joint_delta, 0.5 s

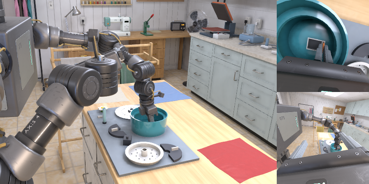R joints 36 64 -4 129 -42 45 -111, 378 -221 500, -4 100 -7, 93 6 36, 110. L joints 83 17 -111 69 -61 -11 -25, 640 201 55, 22 5 -97, 21 -98 0, 6. Torso joints 863. Base. Camera 372 -1037 713, 15 92 -36, 99 -15 2

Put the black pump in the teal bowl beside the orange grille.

R499500501501501500501500 L518512510538478496521510 B500500500
